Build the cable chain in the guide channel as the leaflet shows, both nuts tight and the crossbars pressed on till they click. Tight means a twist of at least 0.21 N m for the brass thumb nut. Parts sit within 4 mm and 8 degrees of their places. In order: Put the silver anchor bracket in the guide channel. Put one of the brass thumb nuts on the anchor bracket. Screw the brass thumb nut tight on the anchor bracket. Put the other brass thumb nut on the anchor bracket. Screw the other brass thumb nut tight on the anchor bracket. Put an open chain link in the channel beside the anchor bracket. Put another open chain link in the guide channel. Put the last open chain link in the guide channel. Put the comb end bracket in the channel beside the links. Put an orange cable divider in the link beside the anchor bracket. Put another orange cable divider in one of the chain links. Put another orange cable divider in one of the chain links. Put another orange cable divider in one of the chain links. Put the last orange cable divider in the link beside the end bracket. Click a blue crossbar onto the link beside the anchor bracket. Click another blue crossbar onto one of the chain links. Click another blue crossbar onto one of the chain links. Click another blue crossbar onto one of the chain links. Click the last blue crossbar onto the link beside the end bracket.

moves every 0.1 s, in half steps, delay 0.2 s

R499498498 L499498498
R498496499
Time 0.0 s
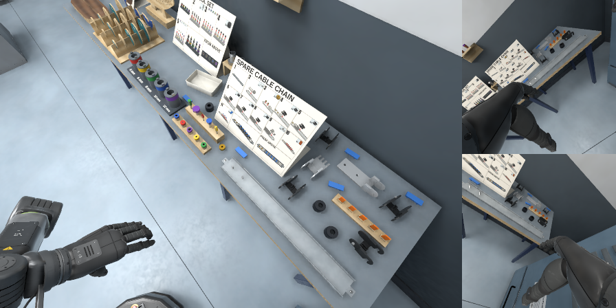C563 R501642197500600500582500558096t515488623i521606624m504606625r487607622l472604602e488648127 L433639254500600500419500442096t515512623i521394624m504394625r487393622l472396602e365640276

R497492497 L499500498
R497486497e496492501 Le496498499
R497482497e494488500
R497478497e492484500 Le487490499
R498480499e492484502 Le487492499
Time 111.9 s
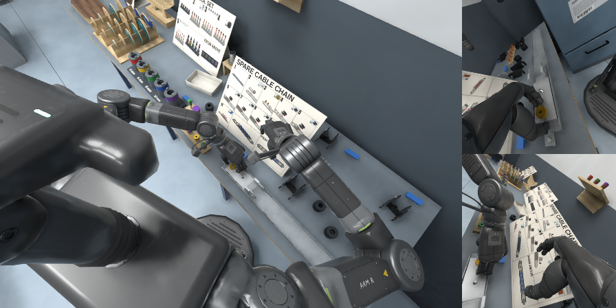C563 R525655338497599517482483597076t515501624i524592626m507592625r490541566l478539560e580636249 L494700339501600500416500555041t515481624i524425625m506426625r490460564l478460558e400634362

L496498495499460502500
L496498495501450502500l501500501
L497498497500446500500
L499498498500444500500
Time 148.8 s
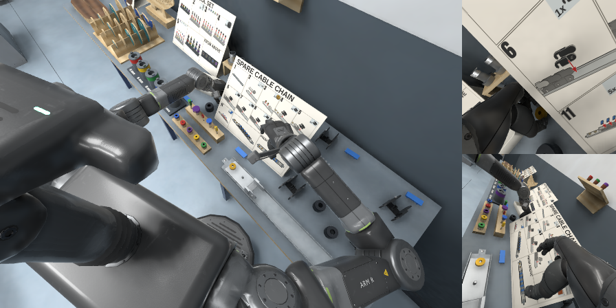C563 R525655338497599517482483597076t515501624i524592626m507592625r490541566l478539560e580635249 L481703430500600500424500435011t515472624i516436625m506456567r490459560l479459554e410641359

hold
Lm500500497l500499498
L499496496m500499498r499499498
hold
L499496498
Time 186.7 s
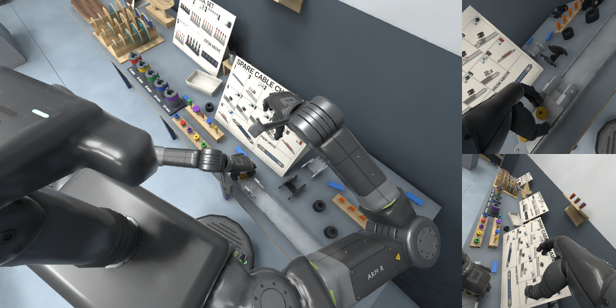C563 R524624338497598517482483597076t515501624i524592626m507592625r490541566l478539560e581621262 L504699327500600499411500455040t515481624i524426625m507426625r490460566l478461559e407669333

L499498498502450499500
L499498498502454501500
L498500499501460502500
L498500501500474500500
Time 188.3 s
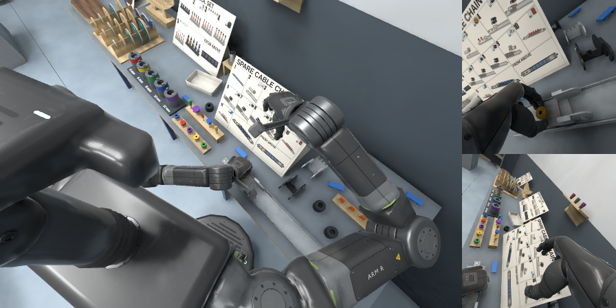C563 R524624338497598517482483597076t515501624i524592626m507592625r490541566l478539560e581621262 L504699327501600500445500416024t515473624i524434625m507434625r490460566l478461559e415675321

Li500504500m500499500
L498498499500508500500i500505500
L498498499500522500500t500492498i499504498m499505498e486490525
L498498499500534500500t501485497i499506498m499508498r500500497l501500497
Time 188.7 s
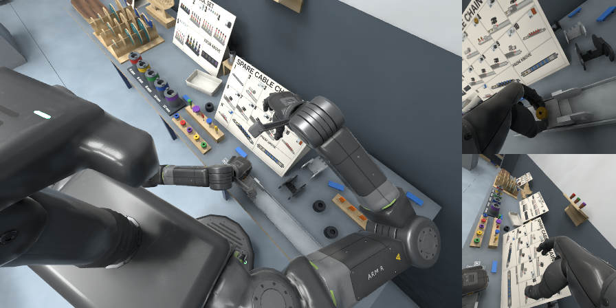C563 R524624338497598517482483597076t515501624i524592626m507592625r490541566l478539560e581621262 L504699327501600500445500416024t515474624i524437626m507434626r490460566l478461559e415675321

L496498499500538500500t501484496i499507497m500508497
L496498501500538500500t500483495i499509497m500508497r500500497
L498498501500538500500t498481493i498511496m500509496r500500497l501500498
L498498499500538500500t497478492i498513496m500510496l501500498
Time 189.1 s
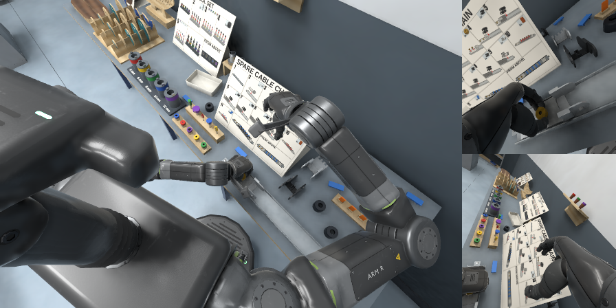C563 R524624338497598517482483597076t515501624i524592626m507592625r490541566l478539560e581621262 L504699327500600500429500429019t518471624i524437625m506437625r490460563l479461557e411673326

L499498498499534498500t496475491i498515495m500510496r500500497l500500498
L499498498499530498500t495473489i497516494m500511495r500500497l500500498
L499496498500530500500l500500498
L499496498500530500500r500499498l500499498
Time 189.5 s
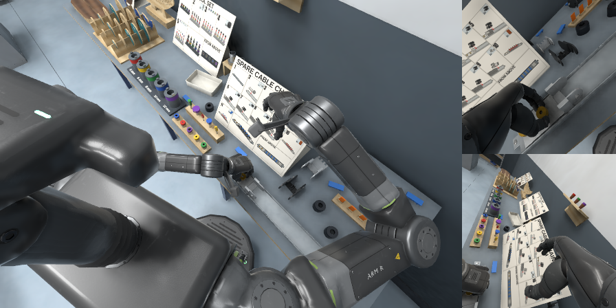C563 R524624338497598517482483597076t515501624i524592626m507592625r490541566l478539560e581621262 L504699327500600500412500452018t520471624i525437625m506438624r490460560l479461554e406669333

L499496498499530498500t495474490i497517494
L499496496499530498500e491476529
L501496496500530500500t494474490m500509496r499499499l500499499
L500496494500530500500
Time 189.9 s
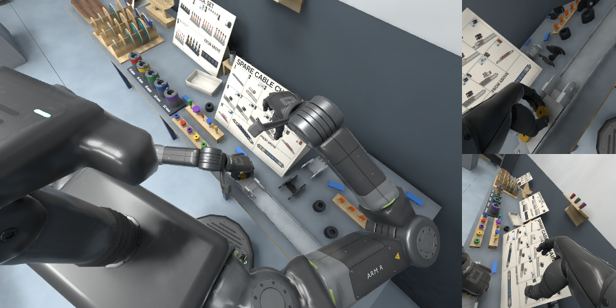C563 R524624338497599517482483597076t515501624i524592626m507592625r490541566l478539560e581621262 L503699328500600500404500471017t520470624i523436625m506439624r490459558l479460552e404664339

L500496494500530500500t492474490r500499499l500499499
L500496494500526500500
L500496494499520498500
L500496494499514498500t490474489r500499499
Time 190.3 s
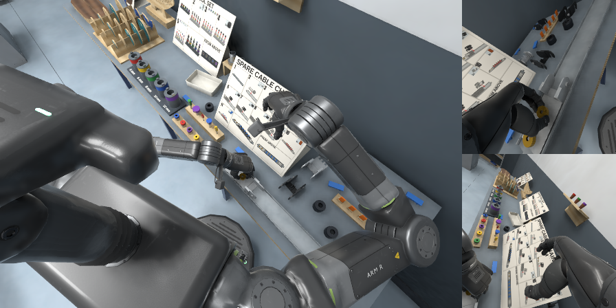C563 R524624338497599517482483597076t515501624i524592626m507592625r490541566l478539560e581621262 L503699328500600500400500491017t521470624i523436626m505441624r490458557l478459551e403660343

L500496494500512500500
L500496494500512500500t489474489r499499499
L500496494498512501500
L500496492498512501500t487474489i499519493
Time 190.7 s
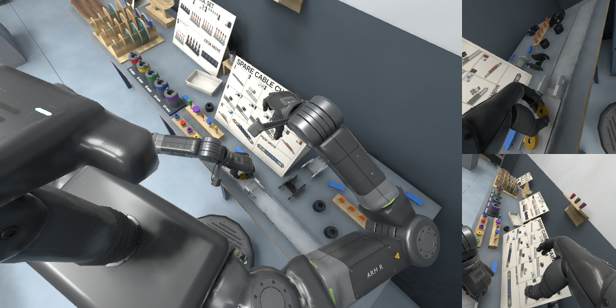C563 R524624338497599517482483597076t515501624i524592626m507592625r490541566l478539560e581621262 L503699328500600501400500500017t520470624i523435626m505441624r490458556l478458551e403659345

hold
hold
Lt487474489i496517494
Rt500499500i498502500m499496500
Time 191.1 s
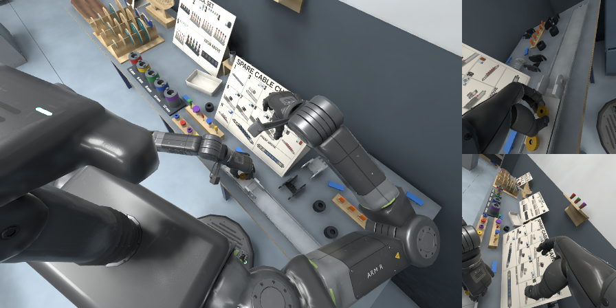C563 R524624338497599517482483597076t515501624i524592626m507592625r490541566l478539560e581621262 L503699328500600500400500504016t520470624i526436625m505441624r490457556l478458551e403658346

Rt500495500i496506500m498479493
Rt500491500i493510499m498462476
Rt500489499i493509498m500460456
Ri495506498m502476463
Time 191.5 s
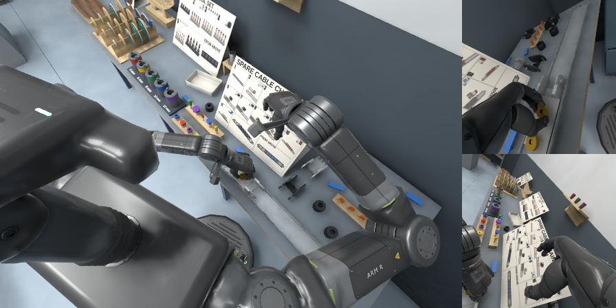C563 R524624338497599517482483597074t515497624i521597626m505576621r490541566l478539560e581621262 L503699328500600500400500504017t519470624i524436626m504440624r490457556l478458551e403658346

Ri498503499
Rm500498493
Rm500499495
Rm500500496
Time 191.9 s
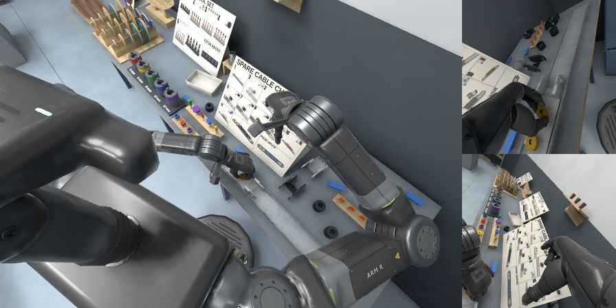C563 R524624338497599517482483597071t515488623i515606624m506544579r490541566l478539560e581621262 L503699328500600500400500504017t519470624i524436626m504440624r490457556l478458551e403658346

L499498498500500500500
hold
hold
hold
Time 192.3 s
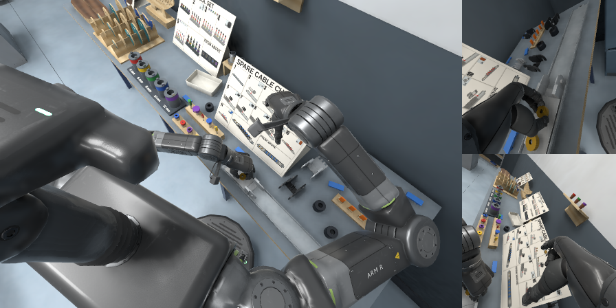C563 R524624338497599517482483597071t515488623i515605624m506544574r490541566l478539560e581621262 L503699328500600500400500503017t519470624i524436626m504440624r490457556l478458551e403658346

hold
L499498498500500500500
hold
hold
hold
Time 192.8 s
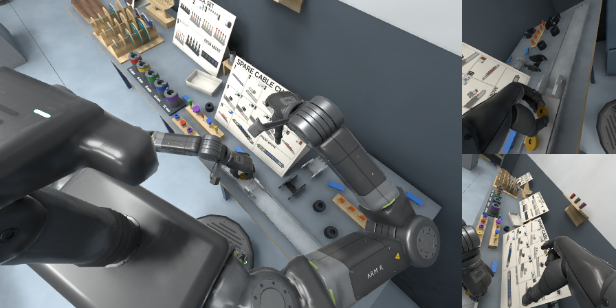C563 R524624338497599517482483597071t515488623i515605624m506544574r490541566l478539560e581621262 L503699328500600500400500502017t519470624i524436626m504440624r490457556l478458551e403658345

Rt500503501i500491502 Lt495484495i498512497m501505498
Rt500509502i500486502 Lt498496499i500503499m500501499
Rt500511501i500485501 Lt500501500i500499500m500499500
Rt500512500i500489500 Lt499501500i500499500m500498500
Rt500510500i500490500 Lt498501500i499498500m500497501
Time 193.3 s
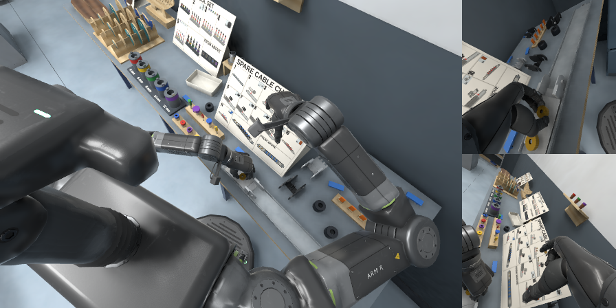C563 R524624338497599517482483597056t515496625i515591626m506544574r490541566l478539560e581621262 L503699328500600500400500502019t520471624i525435626m504440624r490457556l478458551e403658346

Rt500510500i500489500 Lt498502500i500498500m500497501
Rt500511500i500489500 Lt497506500i500494500m500491501r500501502l500501501
Rt500510500i500494500 Lt496510500i500492500m501487500r500502506l501503503
Rt500509500i500494500 Lt497507500m502490500r500501504l501502505
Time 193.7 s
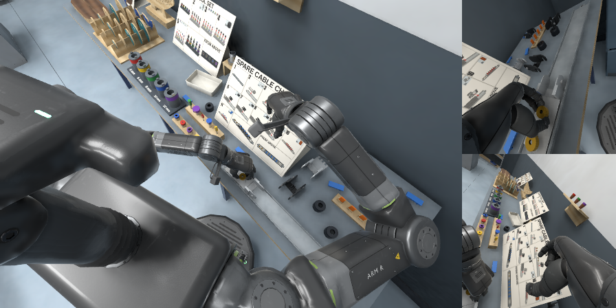C563 R524624338497598517482483597036t515510625i515578626m506544574r490541566l478539560e581621262 L503699328500600500400500503027t518475624i525431626m504435625r490458556l478459551e403658346

Rt500505500i500498500 Lt498503500i499497499m502496500
Rt501506499i501489498m500500499r500500499l500500499 Lr500501505l500500502
Rt501501500i500498500m500500501r500499500l501500500 Ll500500502
Rt500502500i500497500m500500501 Lr500500504
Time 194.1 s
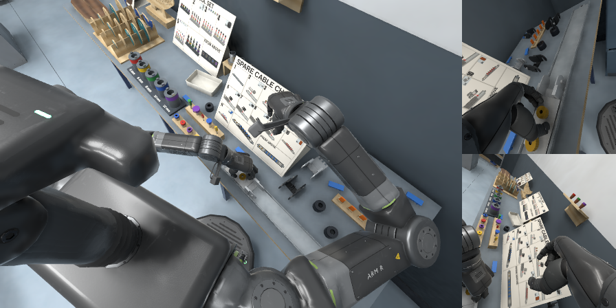C563 R524624338497598517482483597023t515519624i515571625m506544574r490541566l478539559e581621262 L503699328500600500400500503041t515481624i524425625m506425625r490459562l478461556e403658346

Ri499504500r500500501 Lr500500502l501500502
Rt500502500
Ll500500502
hold
Ll500500501
